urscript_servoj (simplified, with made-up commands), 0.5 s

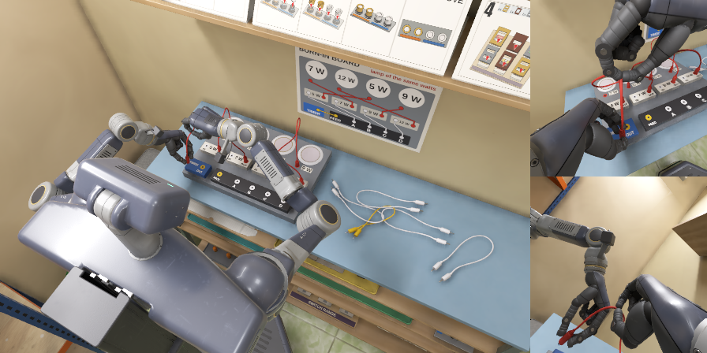R joints 0 65 -60 74 102 -40 -44, 454 252 235, 0 67 -74, 0 74 67, 0, tips 18 38 107, 19 51 108, 7 45 63, -10 43 56, -22 42 51. L joints 88 68 -78 113 84 -74 28, 411 272 136, -15 -43 -89, -99 3 15, 11, tips 15 -33 124, 24 -59 126, 6 -59 126, -10 -40 67, -22 -39 59. Torso joints 525. Base. Camera -112 -419 1202, 44 33 -83, 47 -88 -9
right: servoj([0.0038, 1.1319, -1.0559, 1.2996, 1.7721, -0.7009, -0.7596])
right: rq_move(255)
right: set_thumb([0.018, 0.038, 0.107])
right: set_index([0.019, 0.051, 0.108])
right: set_middle([0.007, 0.045, 0.063])
right: set_ring([-0.010, 0.043, 0.056])
right: set_little([-0.022, 0.042, 0.051])
left: servoj([1.5443, 1.1896, -1.3600, 1.9721, 1.4741, -1.2896, 0.4924])
left: rq_move(226)
left: set_thumb([0.015, -0.033, 0.124])
left: set_index([0.024, -0.059, 0.126])
left: set_middle([0.006, -0.059, 0.126])
left: set_ring([-0.010, -0.040, 0.067])
left: set_little([-0.022, -0.039, 0.059])
set_torso([0.525])
set_base([0.000, 0.000, 0.0000])

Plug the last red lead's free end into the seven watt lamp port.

right: set_thumb([0.019, 0.046, 0.102])
right: set_index([0.021, 0.043, 0.103])
right: set_little([-0.021, 0.041, 0.052])
left: rq_move(255)
left: set_thumb([0.016, -0.043, 0.122])
left: set_index([0.023, -0.051, 0.124])
left: set_middle([0.006, -0.052, 0.124])
left: set_ring([-0.010, -0.040, 0.065])
left: set_little([-0.021, -0.039, 0.058])
set_base([0.000, 0.000, 0.0003])
